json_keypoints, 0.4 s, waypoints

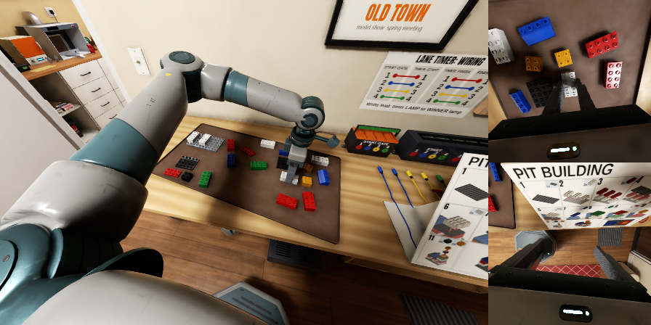R 415 -438 253, 0 0 -100, 0 -100 0, 128. L 557 26 25, 0 0 -100, -100 -6 0, 30. Base. Head 23 46. Camera 129 30 500, 64 28 -72, 39 -92 0
{"right": {"points": [415.4, -437.8, 372.8, 415.1, -363.5, 253.0, 415.1, -511.5, 252.6]}, "left": {"points": [557.5, 26.0, 144.7, 532.0, 25.1, 24.8, 582.3, 27.9, 24.6]}, "base": [0.0, 0.0, 0.000], "head": [0.403, 0.794]}

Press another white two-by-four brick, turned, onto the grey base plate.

{"right": {"points": [415.3, -438.0, 372.7, 415.2, -363.8, 252.8, 415.2, -511.8, 252.6]}, "left": {"points": [568.1, 82.8, 182.0, 558.7, 79.7, 62.0, 577.8, 85.6, 62.0]}}
